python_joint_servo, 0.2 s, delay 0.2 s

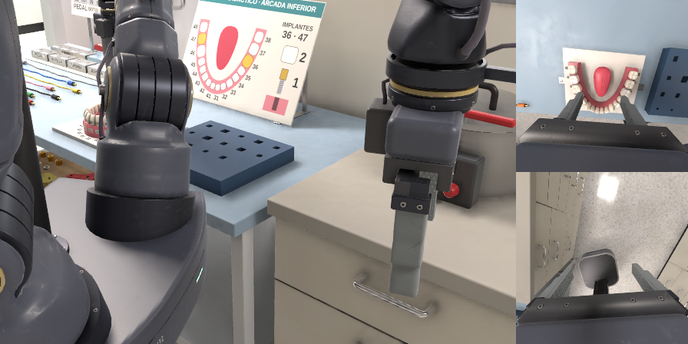R joints -27 21 -10 93 -16 73 30, 442 -138 253, 0 1 -100, -12 -99 -1, 110. L joints 124 28 -2 65 13 70 -65, -210 662 153, 0 0 -100, 89 -46 0, 69. Torso joints 516. Base. Camera 416 -580 511, -21 88 -42, 97 23 -1
right.servo_j([-0.473, 0.358, -0.172, 1.621, -0.280, 1.282, 0.529])
right.gripper.move(0.110)
left.servo_j([2.160, 0.494, -0.031, 1.136, 0.225, 1.226, -1.143])
left.gripper.move(0.069)
torso.move(0.516)
base.move(0.000, 0.000, 0.000)

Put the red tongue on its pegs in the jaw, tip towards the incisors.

finish()
